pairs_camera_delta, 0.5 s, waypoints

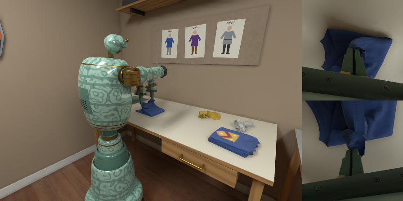R -93 18 1359, 7 97 23, 78 9 -62, 2. L 11 -19 1476, 7 97 23, 71 11 -69, 3. Base. Camera 1320, -1 -96 -29

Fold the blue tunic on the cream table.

R: position x=-11 y=+13 z=+13 rotation rx=-1.6 ry=+0.6 rz=-1.9 grip=-2 | L: position x=-8 y=+12 z=+15 rotation rx=-2.0 ry=+0.7 rz=-2.4 grip=+1 | base forward=+0 left=+1 turn_left=+0.0
